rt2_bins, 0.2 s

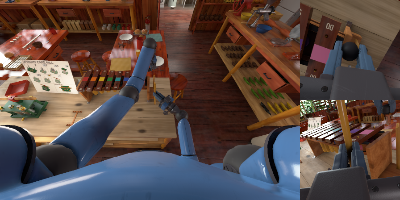R 508 -37 1047, 70 71 9, 72 -69 -7, 10. L 725 11 1074, 23 4 -97, 19 -98 1, 28. Base. Head 0 57. Camera 100 2 1604, 54 0 -84, 0 -100 0

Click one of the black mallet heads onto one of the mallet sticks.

0 132 128 127 128 127 128 254 128 128 128 128 128 128 251 128 128 128 128 128
